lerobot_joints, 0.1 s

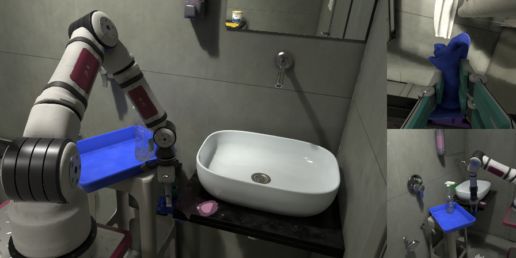R joints -18 58 -34 117 69 25 10, 749 -94 676, 1 -8 -100, 98 20 0, 18. Torso joints 337. Camera -118 -404 1382, 87 24 -43, 29 -96 5
{"j1.pos": -17.9, "j2.pos": 57.7, "j3.pos": -33.7, "j4.pos": 116.9, "j5.pos": 69.3, "j6.pos": 25.0, "j7.pos": 9.9, "grip.pos": 15, "t1.pos": 337.4}

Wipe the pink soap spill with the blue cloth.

{"j1.pos": -18.0, "j2.pos": 57.7, "j3.pos": -33.9, "j4.pos": 116.9, "j5.pos": 69.2, "j6.pos": 25.0, "j7.pos": 10.3, "grip.pos": 9, "t1.pos": 337.4}
